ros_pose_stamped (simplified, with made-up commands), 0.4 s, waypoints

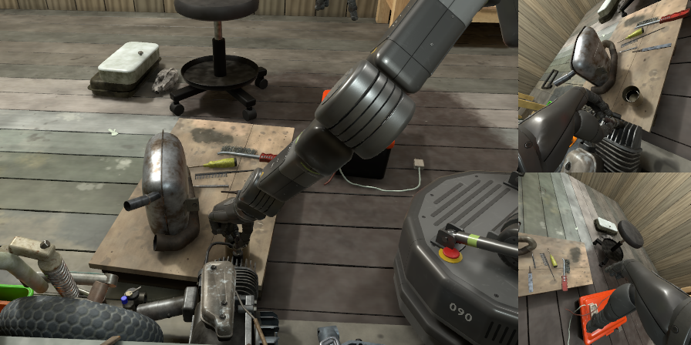R 604 6 602, 0 0 -100, 100 0 0, 96, tips 15 -12 123, 21 106 124, 4 106 125, -13 107 122, -28 104 102. L 409 496 250, 0 -1 -100, -100 -2 0, 12, tips 16 -33 124, 24 -59 125, 6 -61 125, -10 -40 59, -22 -41 54. Camera -200 960 965, 62 -53 -58, -65 -76 0
right_pose: {position: {x: 0.6036, y: 0.0057, z: 0.6025}, orientation: {x: -0.707, y: -0.707, z: 0.002, w: 0.000}}
right_gripper: {position: 0.0960}
right_thumb: {thumb_x: 0.0149, thumb_y: -0.0120, thumb_z: 0.1231}
right_index: {index_x: 0.0211, index_y: 0.1056, index_z: 0.1242}
right_middle: {middle_x: 0.0039, middle_y: 0.1063, middle_z: 0.1253}
right_ring: {ring_x: -0.0126, ring_y: 0.1067, ring_z: 0.1216}
right_little: {little_x: -0.0282, little_y: 0.1044, little_z: 0.1022}
left_pose: {position: {x: 0.4089, y: 0.4958, z: 0.2498}, orientation: {x: 0.715, y: -0.699, z: 0.002, w: 0.004}}
left_gripper: {position: 0.0121}
left_thumb: {thumb_x: 0.0157, thumb_y: -0.0331, thumb_z: 0.1240}
left_index: {index_x: 0.0238, index_y: -0.0594, index_z: 0.1251}
left_middle: {middle_x: 0.0059, middle_y: -0.0611, middle_z: 0.1254}
left_ring: {ring_x: -0.0099, ring_y: -0.0398, ring_z: 0.0590}
left_little: {little_x: -0.0221, little_y: -0.0414, little_z: 0.0539}

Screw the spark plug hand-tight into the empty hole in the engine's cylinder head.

right_pose: {position: {x: 0.6037, y: 0.0058, z: 0.6024}, orientation: {x: -0.707, y: -0.707, z: 0.001, w: 0.000}}
left_pose: {position: {x: 0.4088, y: 0.4969, z: 0.2494}, orientation: {x: 0.927, y: -0.375, z: -0.001, w: 0.000}}
left_gripper: {position: 0.0124}
left_thumb: {thumb_x: 0.0146, thumb_y: -0.0333, thumb_z: 0.1240}
left_index: {index_x: 0.0237, index_y: -0.0603, index_z: 0.1250}
left_middle: {middle_x: 0.0059, middle_y: -0.0612, middle_z: 0.1254}
left_ring: {ring_x: -0.0099, ring_y: -0.0395, ring_z: 0.0617}
left_little: {little_x: -0.0221, little_y: -0.0414, little_z: 0.0556}
